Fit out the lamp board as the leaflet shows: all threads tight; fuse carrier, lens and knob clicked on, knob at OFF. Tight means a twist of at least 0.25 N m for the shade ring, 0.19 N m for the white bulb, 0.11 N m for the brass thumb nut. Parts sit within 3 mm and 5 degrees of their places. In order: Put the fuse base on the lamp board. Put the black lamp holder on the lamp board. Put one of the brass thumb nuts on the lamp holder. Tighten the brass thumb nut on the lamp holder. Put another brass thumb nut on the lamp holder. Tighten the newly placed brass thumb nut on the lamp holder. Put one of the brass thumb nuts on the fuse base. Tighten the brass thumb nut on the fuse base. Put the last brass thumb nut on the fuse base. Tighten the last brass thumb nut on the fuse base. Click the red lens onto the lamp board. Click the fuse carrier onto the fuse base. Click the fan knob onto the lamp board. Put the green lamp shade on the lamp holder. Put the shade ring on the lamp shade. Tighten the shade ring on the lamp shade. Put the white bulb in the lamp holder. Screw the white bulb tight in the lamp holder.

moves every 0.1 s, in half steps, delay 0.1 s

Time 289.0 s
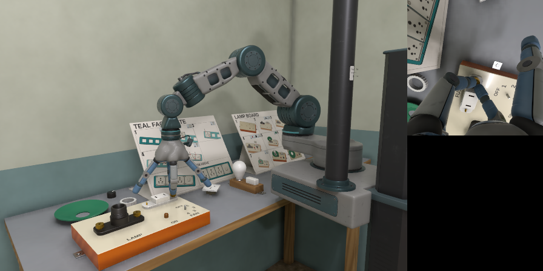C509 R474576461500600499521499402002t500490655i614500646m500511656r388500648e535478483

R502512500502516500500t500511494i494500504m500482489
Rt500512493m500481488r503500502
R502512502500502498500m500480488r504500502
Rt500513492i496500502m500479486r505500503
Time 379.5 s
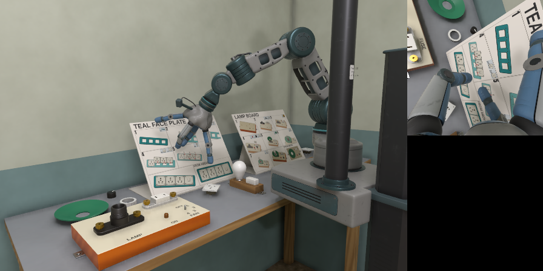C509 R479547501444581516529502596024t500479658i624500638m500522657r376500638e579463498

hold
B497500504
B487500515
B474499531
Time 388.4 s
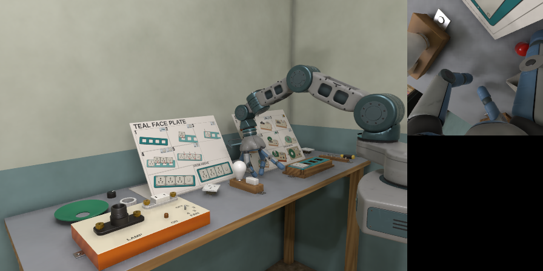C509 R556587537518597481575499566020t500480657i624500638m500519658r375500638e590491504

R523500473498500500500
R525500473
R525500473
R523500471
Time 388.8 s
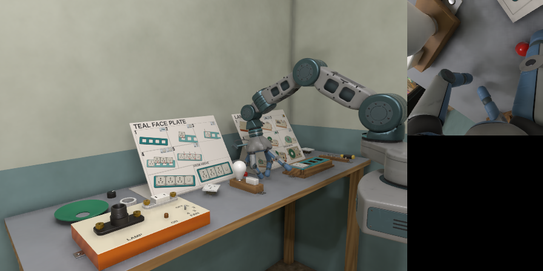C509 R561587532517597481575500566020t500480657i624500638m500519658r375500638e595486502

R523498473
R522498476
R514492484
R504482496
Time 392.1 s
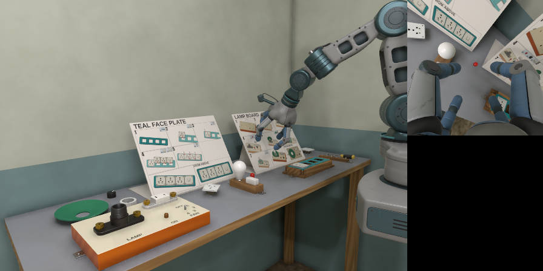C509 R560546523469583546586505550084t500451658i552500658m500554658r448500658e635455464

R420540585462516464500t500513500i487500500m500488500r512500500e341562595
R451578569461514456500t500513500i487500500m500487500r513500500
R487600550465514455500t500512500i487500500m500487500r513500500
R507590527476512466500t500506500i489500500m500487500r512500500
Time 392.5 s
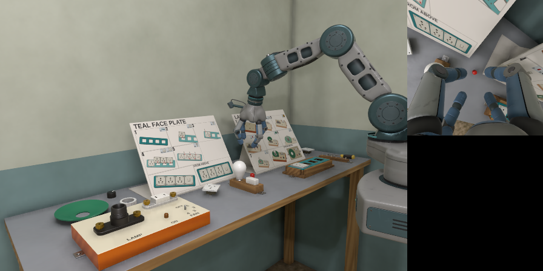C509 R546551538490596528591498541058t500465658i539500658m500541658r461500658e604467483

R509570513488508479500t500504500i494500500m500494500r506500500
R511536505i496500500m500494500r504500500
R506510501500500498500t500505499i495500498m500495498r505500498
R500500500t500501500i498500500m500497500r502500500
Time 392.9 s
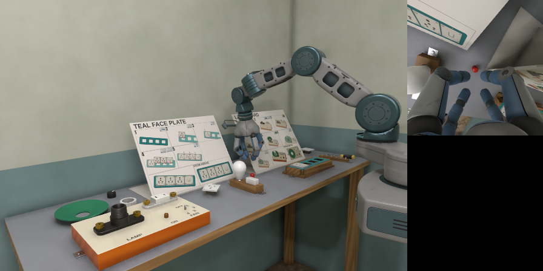C509 R548569543513598511592484535036t500474658i527500658m500528658r473500658e589479492

Rt500499500m500499500
R500504500t500498500
R502524502
R505546506
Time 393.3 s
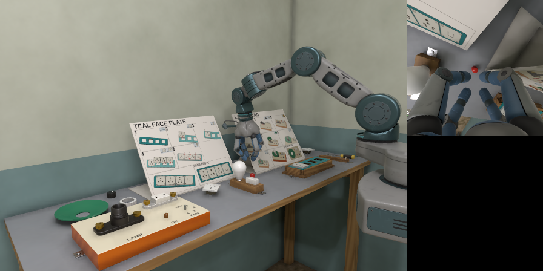C509 R548570543513598511592484536032t500475658i525500658m500526657r475500658e589479492

R507558509
R509558509
R509550505
R506540503
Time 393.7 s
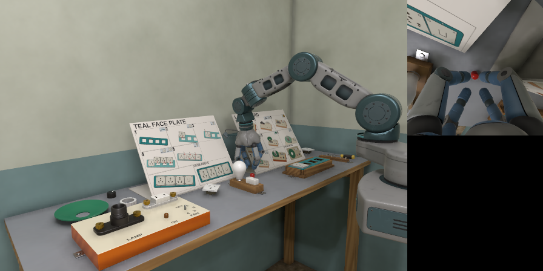C509 R549581545513598511592483536032t500475657i525500658m500526657r475500658e587483495

R504532504
R504526504
R502516502
R500506500
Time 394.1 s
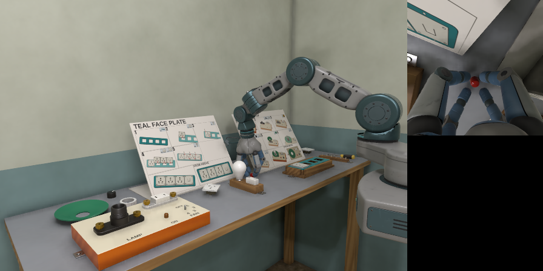C509 R550588546513598511592484536032t500475657i525500658m500526657r475500658e586486497

hold
hold
Rt500505500i494500500m500495500r506500500
hold
Rt500505500i494500500m500495500r506500500
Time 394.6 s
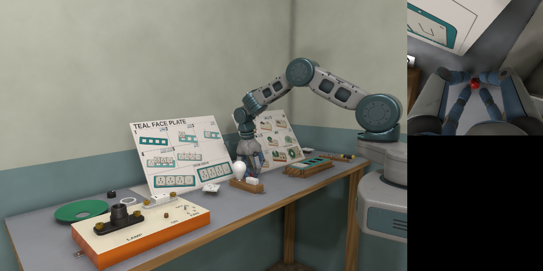C509 R550589546513598512592484536031t500476657i524500658m500525658r476500658e586487497

Rt500505500i495500500m500495500r505500500
Rt500502499i495500498m500496498r504500498
Rt500510495i483500491m500484492r516500491
Rt500516491i474500484m500475485r526500484
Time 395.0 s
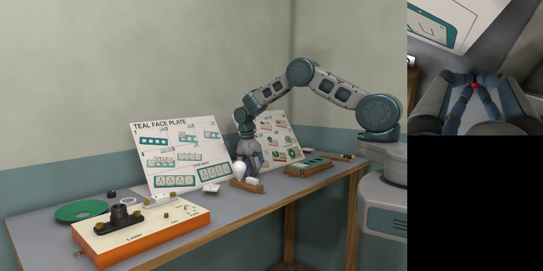C509 R550589546513598512592484536018t500482657i518500658m500519657r482500658e586487497

Rt500516491i472500482m500474484r528500483
Rt500515491i472500481m500473483r528500482
Rt500514492i472500482
Rm500474484
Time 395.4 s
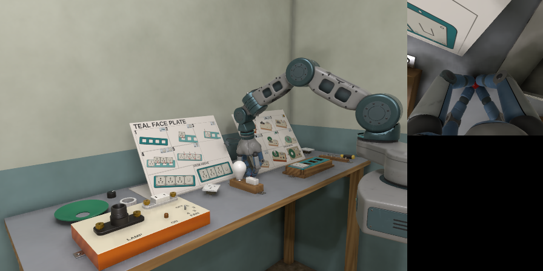C509 R550589546513598512592484536011t500486655i515500656m500516656r485500656e586487497

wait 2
R500492500
R498484496
R493470491500498502500
R488456483502498504500e516476480
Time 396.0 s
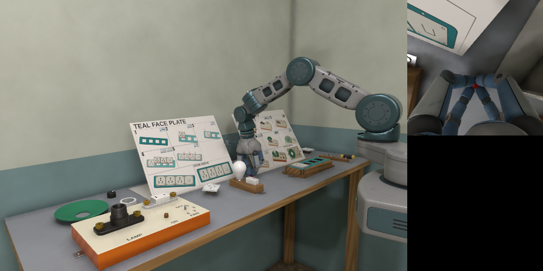C509 R550588546513598512592484536011t500486655i515500656m500515656r485500656e587486497

R485438471509494511500
R482426460518488522500
R474412446526484534500
R469408435528480541500
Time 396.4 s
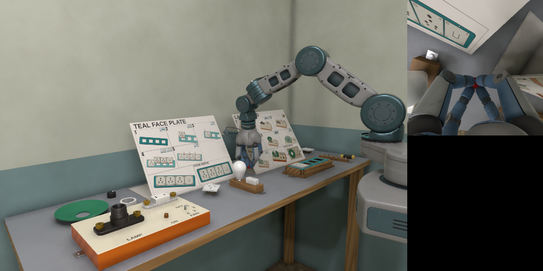C509 R546575540503598519591489539011t500486655i515500656m500515656r485500656e594476489

R460418422531478543500
R449434413528476541500
R436460406519474532500
R430484405510474521500
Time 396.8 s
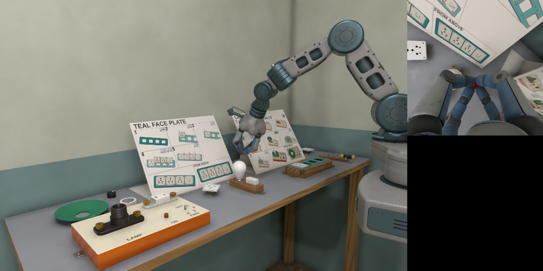C509 R537558525470587538585506553011t500486655i515500656m500515656r485500656e611462473

R424506403503476512500e477506474
R422516404498476504500e462514478
R422520404498476502500t500513493i473501482r527501483e452516479
R424522405500474500500e448514479
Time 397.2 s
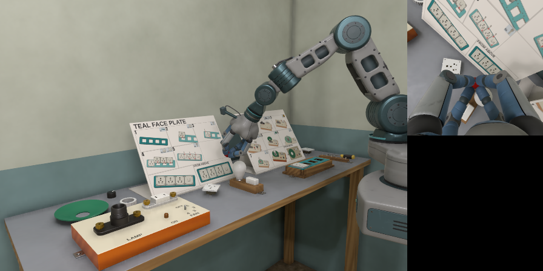C509 R520557504454582535572512568011t500486655i515500656m500515656r485500656e607463466

R424522405500474500500e445518478
R422522406500476500500e445520476
R426520403500476502500e445522472
R427518401500476500500e441524470
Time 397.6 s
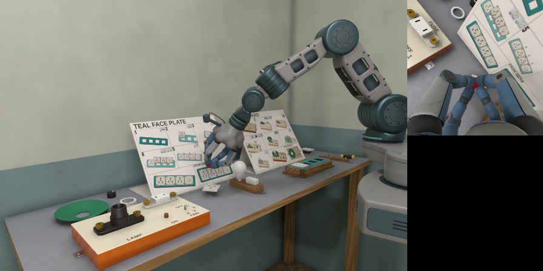C509 R503562483448582526559512580011t500486655i515500656m500515656r485500656e595467461

R429514399499478488500e430526467
R431512395497480472500
R435504392497482456500
R438498388500484446500t500512494i473501483m500475484r526501483
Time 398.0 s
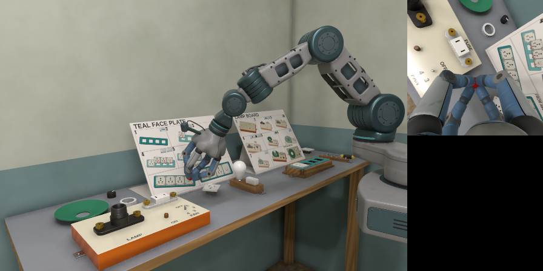C509 R490565464451585518547509588011t500486655i515500656m500515656r485500656e580472454

R444496385506488443500
R450496387509490447500
R462496403506492461500i474501483r526501483
R472498428503494476500i474501484m500476485r525501484
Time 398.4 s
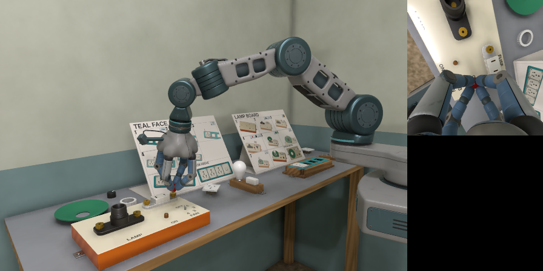C509 R477565438489598516536489593011t500486655i515500656m500515656r485500656e552482437

R488498465
Rt500511494i475501484r525501485
hold
Ri475501484m500477486r524501485
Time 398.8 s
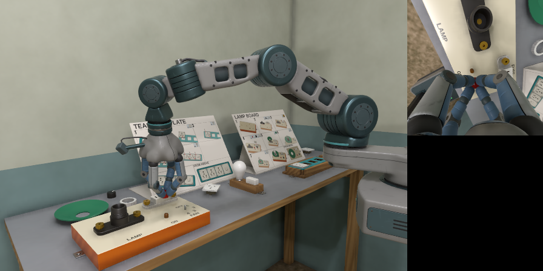C509 R473565427500599517532484593011t500486655i515500656m500515656r485500656e542487426

R498504498502500500500
R500520500i475501484r524501485
R500538502i475501484r524501485e501524508
R500546504i476501484r524501485
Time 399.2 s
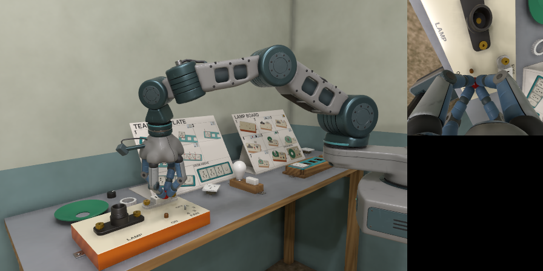C509 R474566428500598518532483593011t500485655i515500656m500515656r485500656e542488426

R500544504i476501485r524501485
R500538500
R500528500i476501485r524501485
R500520500i476501485r524501485
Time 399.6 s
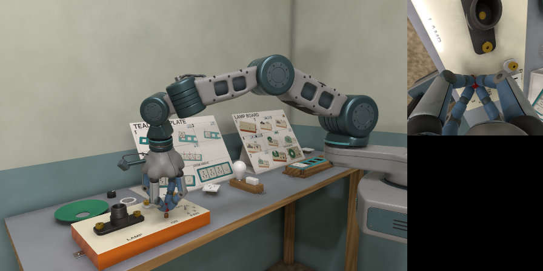C509 R474575428500598518532483593011t500485655i515500656m500515656r485500656e541493427

R500520500i475501485r524501485
Ri475501485r524501485
Rt500512493
Rt500513493i474500484m500476485r525500485
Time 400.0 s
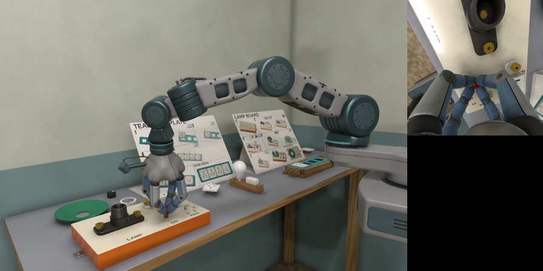C509 R474577428499598518533484593011t500486655i515500657m500516656r485500656e541494428

hold
Rt500513492i473500482m500474483r526500483
R500510500
R500502502
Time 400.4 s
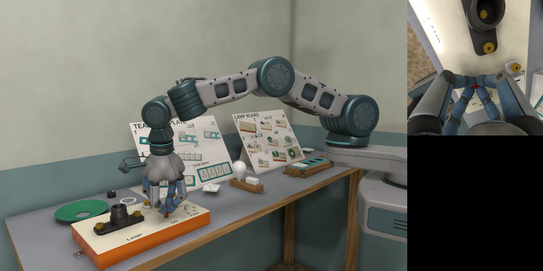C509 R474577428499598518533484593011t500487654i515500656m500516656r485500656e541494428

R498500502t500514492i471500481m500473482r528500482
Rt500515492i470500480m500472482r529500481
R500500500
hold
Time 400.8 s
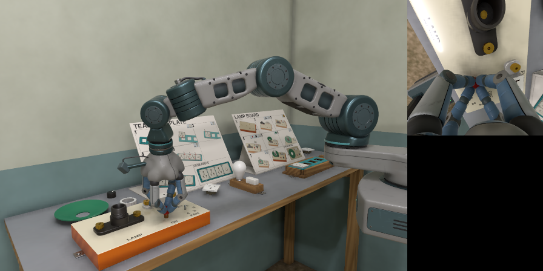C509 R473576428500598518532483593010t500487654i515500656m500516656r485500656e541493428

hold
R500504502i472500481m500474483r527500482
R500506502
Rt500514492i473500482m500475484r526500483
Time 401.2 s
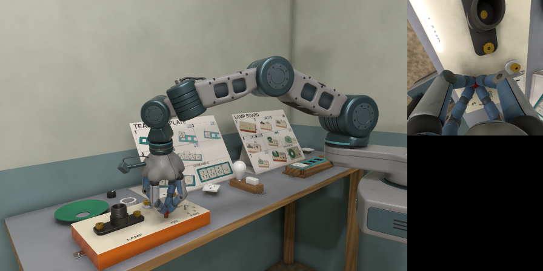C509 R473576428499598518532483593010t500486654i515500656m500515656r485500656e541493428

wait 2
R500504502
R502502500
hold
R500502500
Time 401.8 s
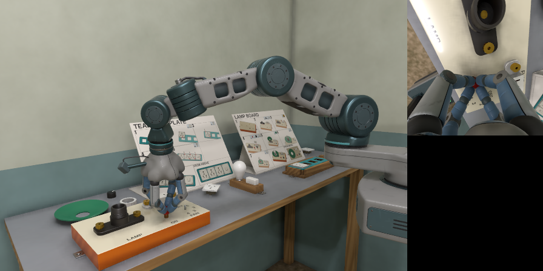C509 R474576428499598518532483593010t500486654i515500656m500515656r485500656e541493428

R498502500
Ri473500483m500476485
R498504500
R500506500
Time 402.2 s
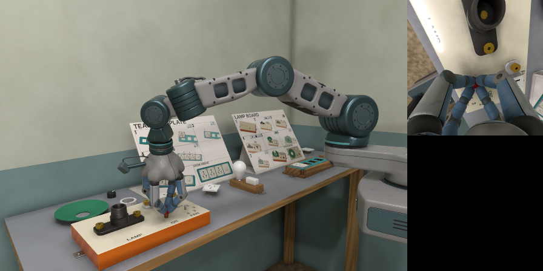C509 R473576428500598518532483593010t500486654i515500656m500516656r485500656e541493427

R500506500
R498506500
R496504500
R498502502
hold
